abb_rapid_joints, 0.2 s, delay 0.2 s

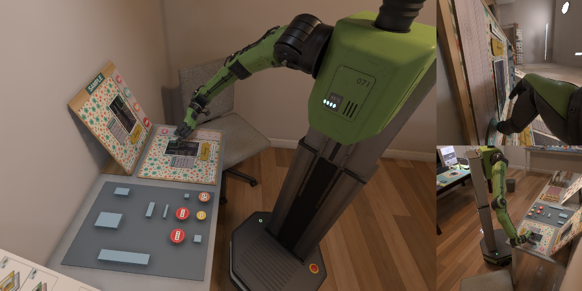R joints -37 52 42 70 -14, 202 -575 29, 74 -28 -61, 48 86 19, 38, tips 17 10 124, 15 82 125, 6 44 74, -10 40 66. Torso joints 805. Base. Camera 639 128 761, -51 -51 -69, -73 68 4
MoveAbsJ [-37.0,51.6,42.1,69.7,-13.9], vmax, fine, tool0;
g_MoveTo 37.6;
Set_thumb [16.8,10.4,124.5];
Set_index [14.8,82.3,125.5];
Set_middle [5.9,43.8,73.8];
Set_ring [-9.6,40.4,66.2];
Set_torso [804.7];
Set_base [0.0,0.0,0.0];

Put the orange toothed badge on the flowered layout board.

MoveAbsJ [-44.1,55.0,65.9,53.3,-18.5], vmax, fine, tool0;
g_MoveTo 36.3;
Set_thumb [15.0,11.6,124.0];
Set_index [14.8,82.8,125.5];
Set_middle [5.9,43.7,73.6];
Set_ring [-9.6,40.4,66.3];
